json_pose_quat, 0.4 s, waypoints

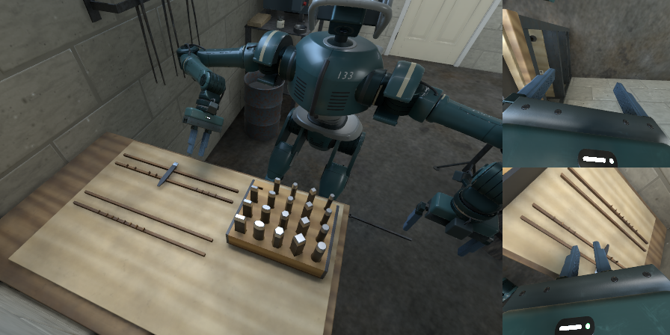R 468 -242 126, 69 13 -71, 66 -52 54, 26. L 379 420 114, 0 0 -100, 0 100 0, 110. Base. Camera 852 190 664, -58 -35 -74, -53 85 1
{"right": {"position": [0.468, -0.242, 0.126], "rotation": [0.128, 0.795, 0.473, 0.358], "gripper": 0.026}, "left": {"position": [0.379, 0.420, 0.114], "rotation": [0.000, 0.000, -1.000, 0.001], "gripper": 0.110}, "base": [0.000, 0.000, 0.000]}

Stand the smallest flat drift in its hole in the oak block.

{"right": {"position": [0.478, -0.317, 0.098], "rotation": [0.001, 0.907, 0.179, 0.381]}, "left": {"position": [0.378, 0.420, 0.114]}}
